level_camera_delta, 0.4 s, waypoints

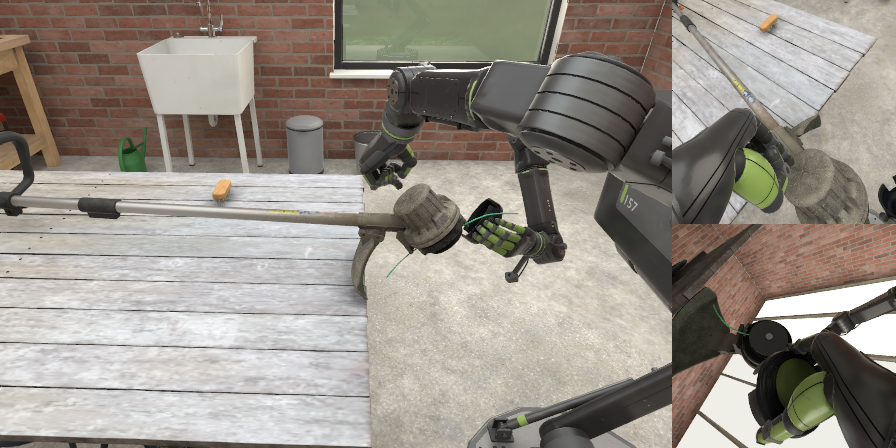R 310 525 848, -84 -47 28, -22 -18 -96, 96, tips 15 -8 124, 21 103 125, 4 102 126, -12 100 122, -28 96 107. L 116 384 767, 42 90 15, 82 -30 -48, 0, tips 21 -44 80, 17 -48 124, 6 -43 74, -10 -40 66, -22 -39 60. Camera 620, 0 52 85, 100 0 0

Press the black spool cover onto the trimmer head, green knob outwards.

R505520425500473536485t500546501i497474504m502480500r501492501l500500500 L500501500t500500500i500500500m500500500r500500501l500500500
